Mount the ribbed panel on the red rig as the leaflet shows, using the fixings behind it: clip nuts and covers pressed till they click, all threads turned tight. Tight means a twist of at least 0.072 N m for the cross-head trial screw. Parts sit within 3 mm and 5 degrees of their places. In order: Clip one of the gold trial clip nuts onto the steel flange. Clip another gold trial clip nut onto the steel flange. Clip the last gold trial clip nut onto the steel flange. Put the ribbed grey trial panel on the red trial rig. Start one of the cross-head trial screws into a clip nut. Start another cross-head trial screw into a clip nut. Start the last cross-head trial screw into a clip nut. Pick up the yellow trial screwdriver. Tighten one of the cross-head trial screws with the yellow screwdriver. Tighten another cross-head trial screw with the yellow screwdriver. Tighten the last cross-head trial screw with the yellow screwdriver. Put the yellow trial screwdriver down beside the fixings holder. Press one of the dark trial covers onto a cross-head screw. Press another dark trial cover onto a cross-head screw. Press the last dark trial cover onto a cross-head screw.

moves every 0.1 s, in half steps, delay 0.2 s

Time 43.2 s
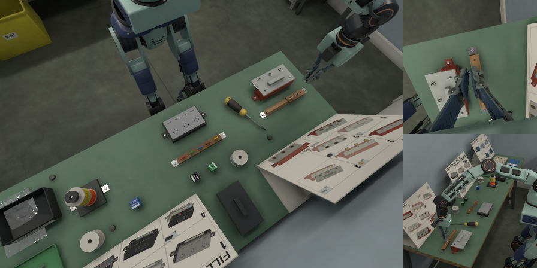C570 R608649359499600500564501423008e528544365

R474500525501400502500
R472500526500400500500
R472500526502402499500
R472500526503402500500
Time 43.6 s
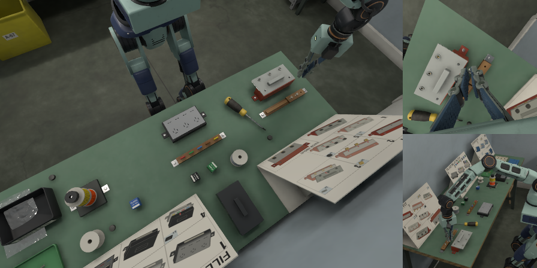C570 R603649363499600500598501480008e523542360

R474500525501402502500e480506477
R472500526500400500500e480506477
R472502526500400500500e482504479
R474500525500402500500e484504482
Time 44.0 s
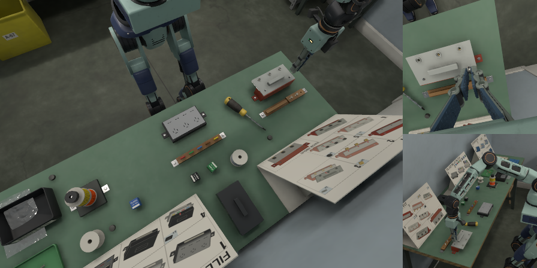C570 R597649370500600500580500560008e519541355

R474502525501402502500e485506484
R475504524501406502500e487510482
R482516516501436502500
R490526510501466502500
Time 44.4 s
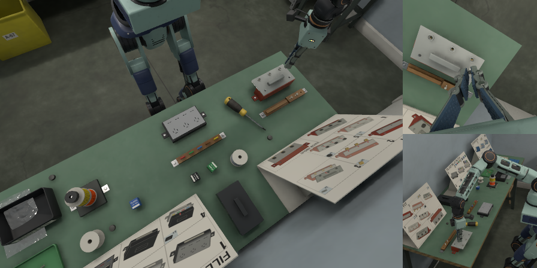C570 R591649375500600500526500597008e515541351

R495520504500486500500
R498506501
hold
R502500499500500500500
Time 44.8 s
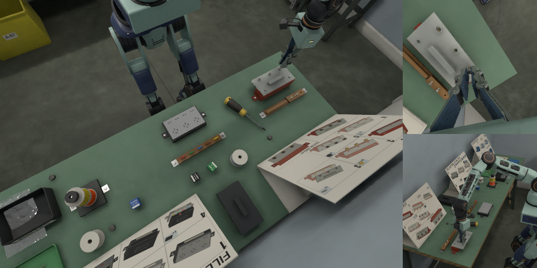C570 R588653378499600500484500599008e515544350

hold
hold
R501504502
R501508502
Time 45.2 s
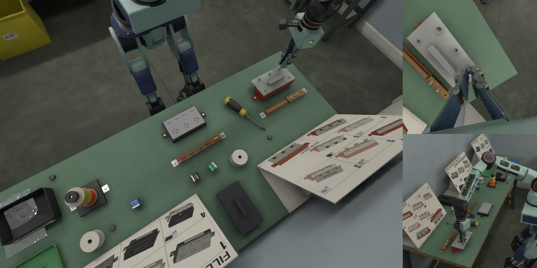C570 R588653378499600500484500599008e515544350

R501512502
R500514500
R500514500
R500514500
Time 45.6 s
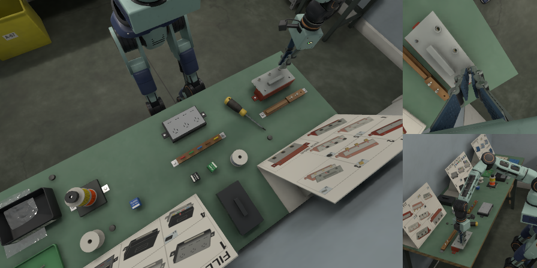C570 R588654378499600500484500599008e515545350

hold
R500502500
hold
hold
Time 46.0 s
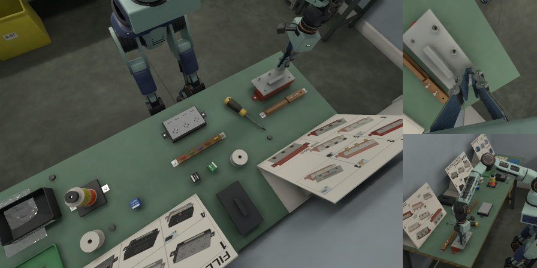C570 R588657378499600500484500599008e516546350

R500506500
R500510500500506500500
R502506499500544500500
R502504499500586500500
R502504499499606498500e506482515
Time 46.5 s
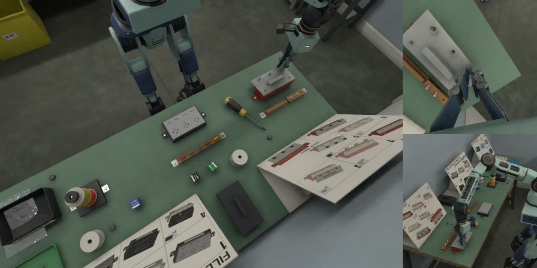C570 R588658378499600500489500599008e516547350

R502504499499608498500
R502504499500608500500
R503504500500610500500
R503504500498608501500
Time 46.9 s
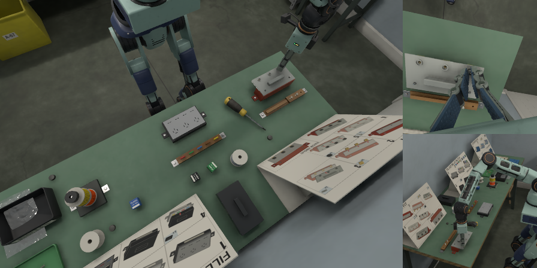C570 R588658378500600500562500578008e517543353

R503502500498610501500e511480524
R503502500500608500500
R503502500500608500500
R503502500500608500500
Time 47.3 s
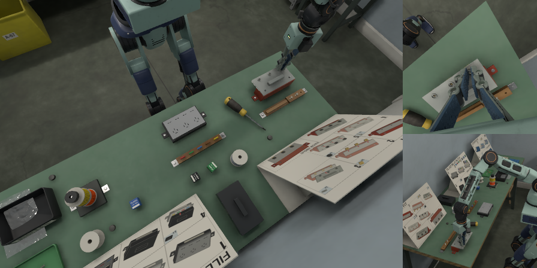C570 R588658378499600500600501507008e519537358

R503502500499608498500
R503502500497610500500
R503502500498608501500
R503502500500608500500
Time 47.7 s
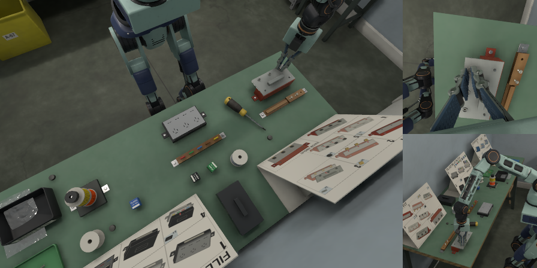C570 R588658378500600500573500432008e521532364

R504502499500610500500e510488530
R504502499500608500500
R504502499499606498500
R504502499499610498500
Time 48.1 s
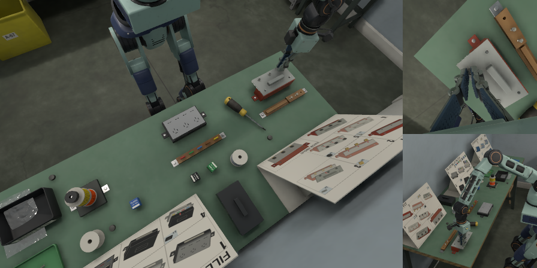C570 R588658378499600501500501400008e524529372

R504502499499610498500
R504502499499610498500
R504502499500606500500
R504502499498608501500
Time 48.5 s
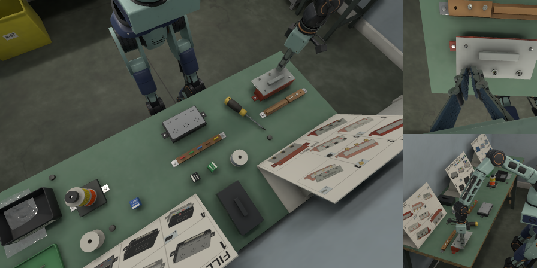C570 R588658378499600501434500425008e526526380

R503502500498608501500e512496536
R503502500499610498500
R503502500499610498500
R503502500498608501500
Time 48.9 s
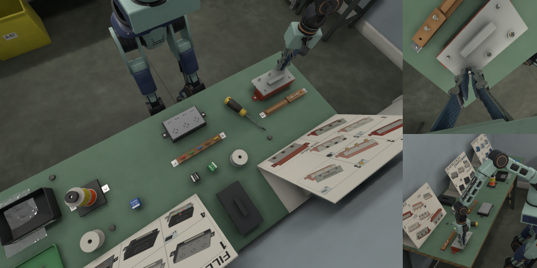C570 R588658378499600501400499507008e529524388

R503502500498606501500
R503502500499606498500
R504502502499608498500
R504502502498608501500
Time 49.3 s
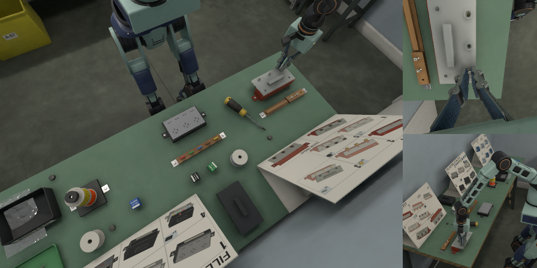C570 R588658378499600501429499571008e531524396

R504502502498608501500
R502502503500608500500e514514559
R502502503500600500510e519524578
R502502503500562500508
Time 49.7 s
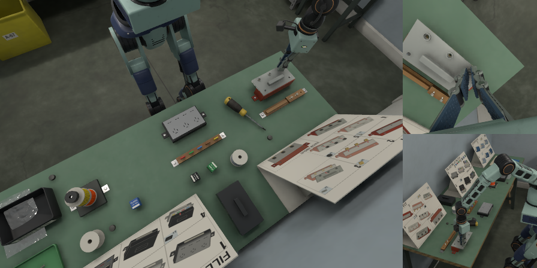C570 R588658378499600500514500599008e533525405

hold
R500504500498502501500
R500504500498500501500
hold
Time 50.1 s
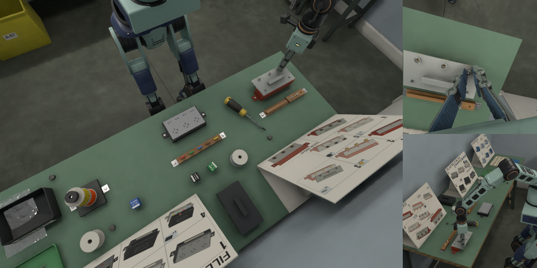C570 R588658378500600501550499587015e536528415

hold
R504484492500476500500e500500510
R511468484500450500500e494492502
R516470478500430500500e493490478
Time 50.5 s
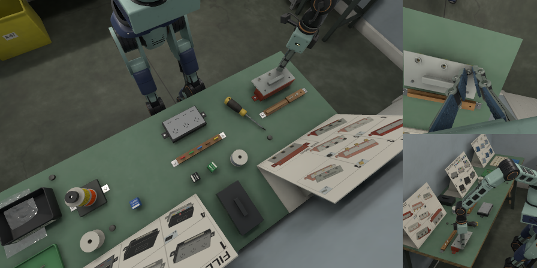C570 R588657378500600500548500588016e536528415

R518482471500418500500e498496461
R519492468500412500500
R520496467500406500500
R522500466500402500500
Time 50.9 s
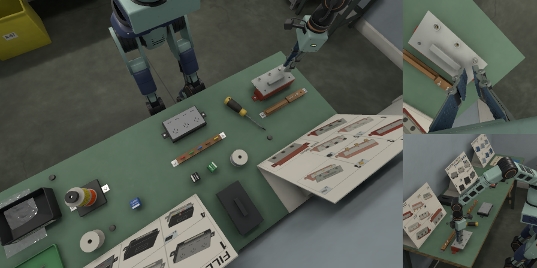C570 R592652373500600500495500600016e535527412

R524500465500402500500
R524500465502402499500
R522500463502402499500
R522502463499402498500
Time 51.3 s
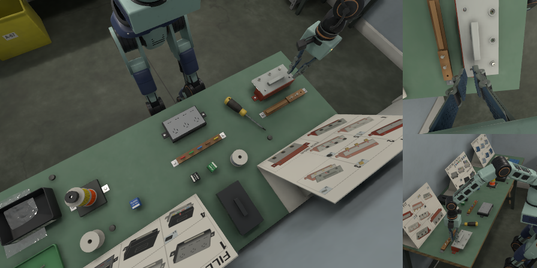C570 R597652365499600500429499570016e535529401

R522502466499402498500
R522510469502404499500
R519522468502408499500
R518540471500422500500
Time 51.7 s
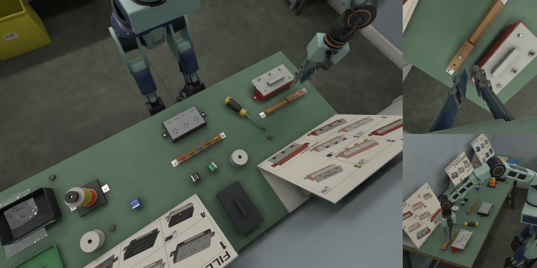C570 R602652357499600500400499502016e535533390

R518548474499436498500
R511534484499464498500
R502512496499488498500
hold
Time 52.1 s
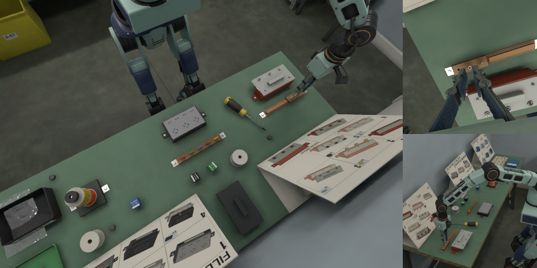C570 R605661351499600500413499450016e537543381

hold
R502506499
R500514500
R499520498
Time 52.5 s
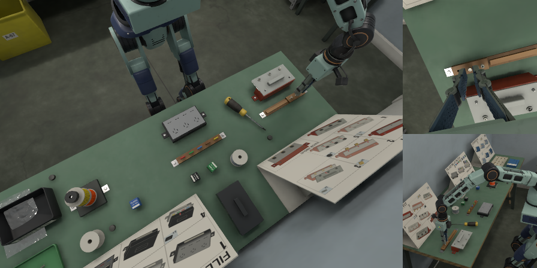C570 R605661351500600500414499448016e537544381

R497518500500500500484
hold
R500502500
hold
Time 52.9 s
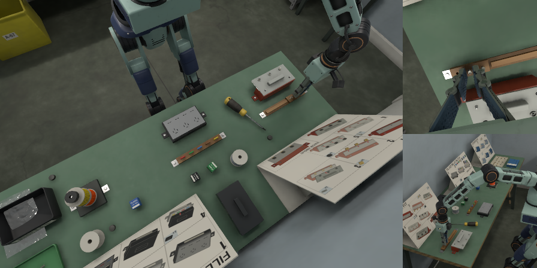C570 R605665351500600500414499449012e538546381

hold
hold
R500498500500498500500
R500484500500490500500
R500468500500478500500
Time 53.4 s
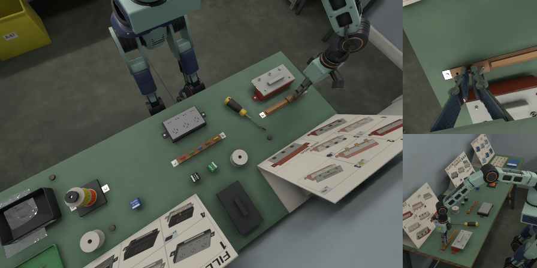C570 R605665351500600500414500449008e538547380

R500462500500448500500
R498466501501418502500
R498468501501404502500
R498468501500402500500
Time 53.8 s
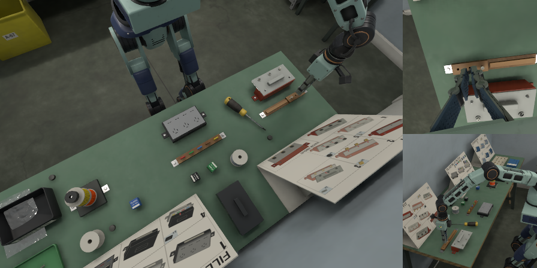C570 R605659351500600499427500431008e536543380

R494470502500402500500
R492476506500402500500
R487480510500402500500
R481486512501402502500
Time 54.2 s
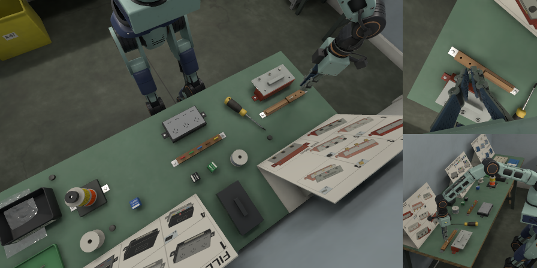C570 R605652352500600500492500400008e532539375

R476490515501402502500
R473494518500402500500
R468498521500402500500
R467500522500404500500
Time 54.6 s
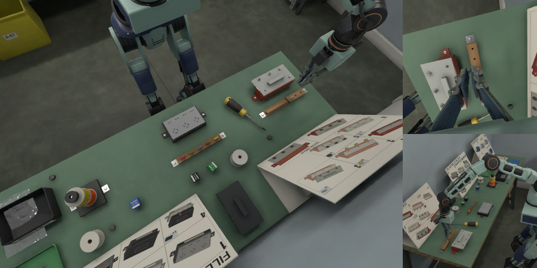C570 R601649354500600500563500422008e527534371

R467500522501402502500
R467500522501402502500
R468500521500404500500
R467500522500402500500
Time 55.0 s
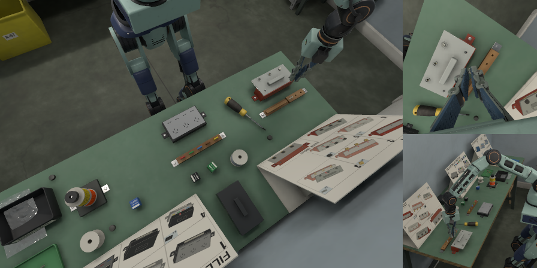C570 R594649359500600500599500486008e521530367

R467500522501402502500
R466500521501402502500
R467500520501404502500
R467500522500402500500
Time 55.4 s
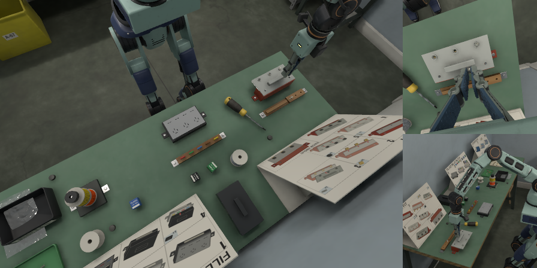C570 R587649364500600500582500557008e516527362

R468502521500402500500
R470506520501406502500
R478518514501438502500
R489528508501470502500
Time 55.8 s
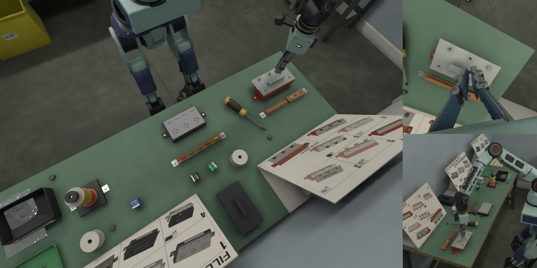C570 R580649369500600499522501598008e510526357

R496520505
R498508501500498500500
R500500500
hold
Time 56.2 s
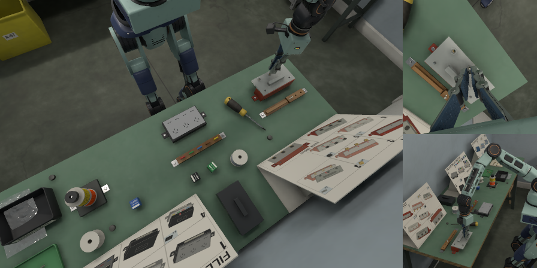C570 R577653371499600500491500600008e510529355

hold
hold
R500506500
R500512500
R501518502
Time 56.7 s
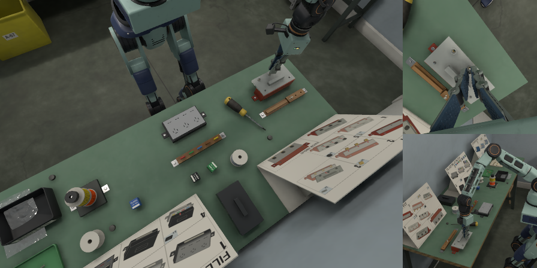C570 R577653371499600500491500600008e510529355

R500518500
R499512498
hold
R500500500
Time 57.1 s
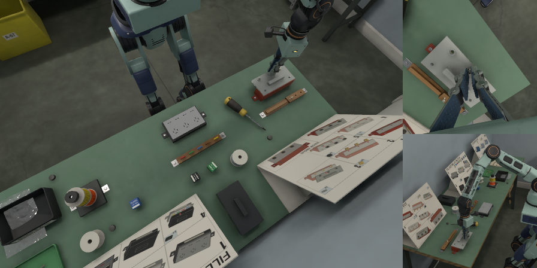C570 R577657371499600500491500600008e511531354

hold
R500500500
R500504500
R500508500500506500500
R500508500499544498500
R500502500499586498500
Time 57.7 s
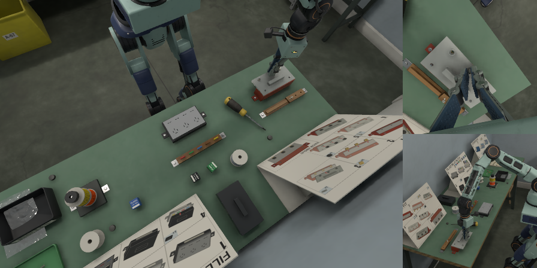C570 R577657371499600500491500600008e511531354

R502502499500606500500
R500502500500608500500
R500502500500608500500
R500502500500608500500
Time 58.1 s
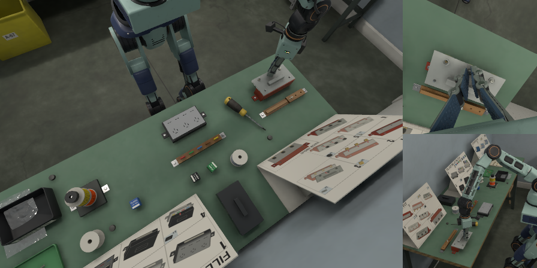C570 R576658371500600500544500590008e513528358

R500502500500606500500
R500502500498608501500
R500502500498606501500
R500502500500608500500
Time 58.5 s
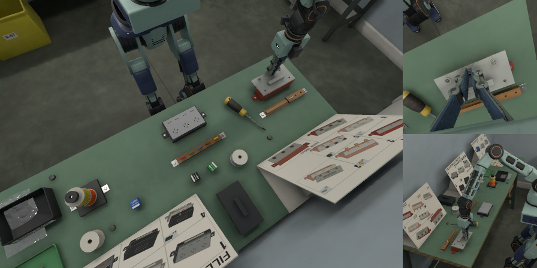C570 R576658371500600501596500529008e516524366

R500502500500606500500
R500502500500608500500
R500502500500608500500
R500502500498606501500
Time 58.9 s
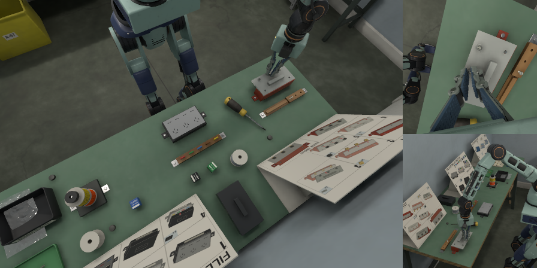C570 R576658371500600500587500451008e519521374

R500502500498606501500
R500502500500608500500
R500502500500608500500
R501502502500608500500
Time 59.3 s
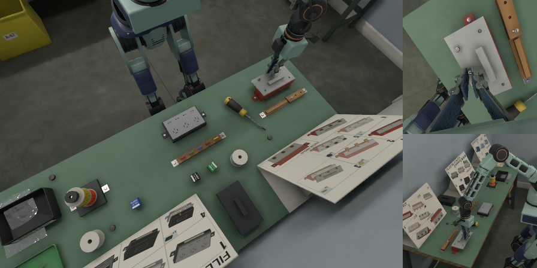C570 R576658371500600500523500403008e522519382

R500502500500606500500
R500502500500608500500
R500502500500608500500
R500502500500608500500
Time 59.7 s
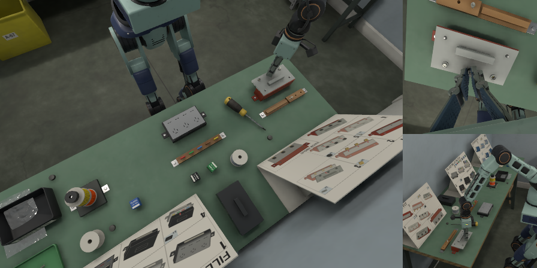C570 R576658371500600500445500417008e525519391

R500502500500610500500
R500502500500606500500
R500502500500606500500
R500502500500608500500
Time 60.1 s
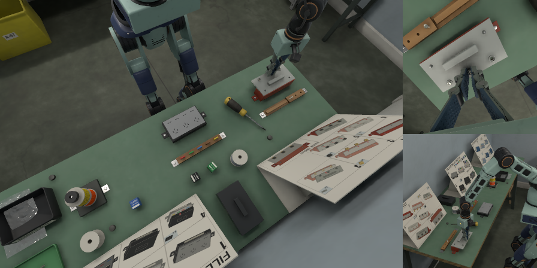C570 R576658371500600500401500485008e528519399

R500502500500606500500
R500502500500608500500
R500502500500608500500
R500502500500608500500
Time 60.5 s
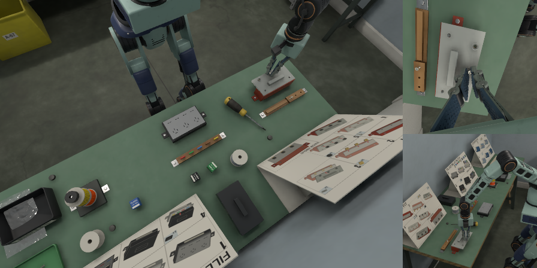C570 R576658371500600500421500561008e531521407

R500502500501606502500
R500502500501608502500
R500502500500608500500
R500502500500600500510
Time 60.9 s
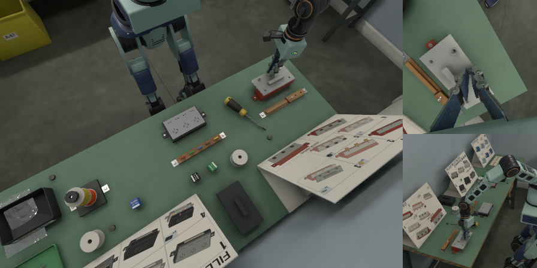C570 R576658371500600500491500600008e534525415

R500502500500562500508
hold
hold
hold
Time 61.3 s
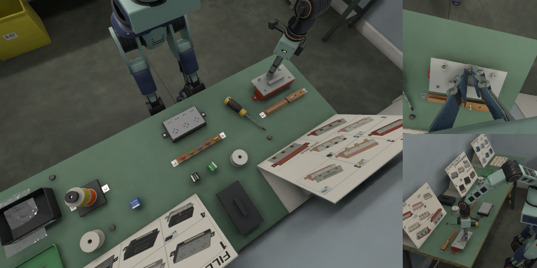C570 R576658371500600500553500585013e535528421

hold
R504486495501480502500
R509470488500458503500
R517470482500440500500
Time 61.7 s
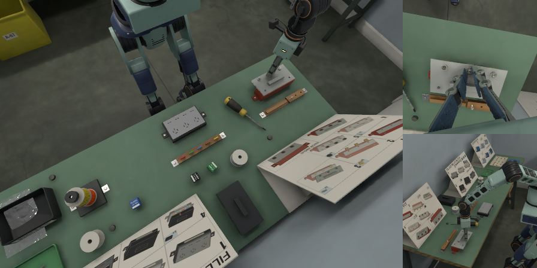C570 R576657371500600500555500584016e535528421

R522482479500428500500
R524490475500420500500e500500467
R525494476500414500500
R525498476500410500500
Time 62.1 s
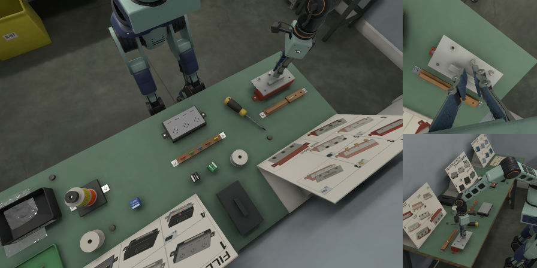C570 R579652367499600500518500598016e534525416

R525500474502410499500
R527500472500410497500
R527500472499412498500
R526500475500412500500
